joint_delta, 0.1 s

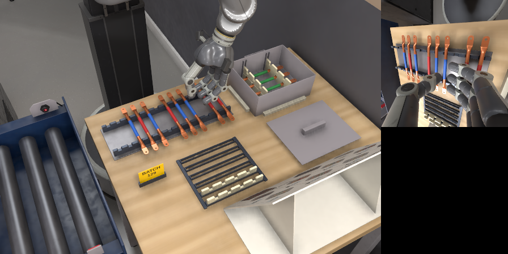R joints -4 41 19 117 -66 54 -39, 496 52 924, -1 -41 -91, 2 91 -41, 12, tips 0 -19 176, 30 17 178, 0 17 178, -30 17 178. Torso joints 862. Base. Camera 1222 -352 1714, -58 30 -75, 47 88 -1

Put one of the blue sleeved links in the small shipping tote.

R493531484498465489539501t500500500i500500500m500500500r500499500 T502 B500500500
